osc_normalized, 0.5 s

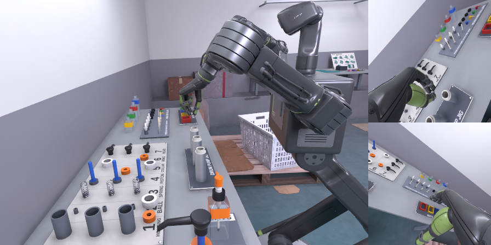R 328 -346 334, 0 0 -100, 100 0 0, 96, tips 15 -12 123, 21 106 124, 4 106 125, -13 107 122, -28 104 102. L 419 6 185, 0 1 -100, -97 25 1, 4, tips 15 -36 125, 24 -55 126, 7 -54 125, -10 -41 61, -21 -40 55. Base. Camera 313 822 413, 16 -94 -31, -99 -15 -4

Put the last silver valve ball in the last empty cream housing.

[0.003, 0.003, 0.000, 0.000, 0.000, 0.000, -1.00, 0.000, 0.000, 0.000, 0.000, 0.000, 0.000, 0.000, 0.000, 0.000, 0.000, 0.000, 0.000, 0.000, 0.000, 0.000, -0.034, -0.058, -0.313, 0.000, 0.000, 0.000, 1.00, 0.000, 0.000, 0.000, 0.000, 0.000, 0.000, 0.000, 0.000, 0.000, 0.000, 0.000, 0.000, 0.000, 0.000, 0.000, 0.000, 0.000, 0.000]
